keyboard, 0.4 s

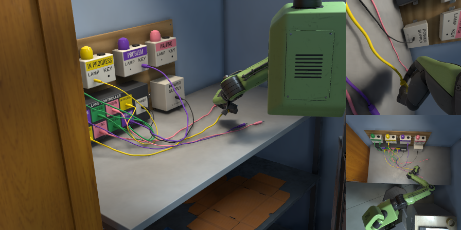R 191 587 1542, 47 73 49, -68 -6 73, 3, tips 18 34 106, 18 59 108, 6 45 63, -10 43 56. Base. Camera 1455, -2 36 93, 100 6 0

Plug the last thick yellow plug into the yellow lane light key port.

> a68 r62 s40 i3 q23 l4 x3
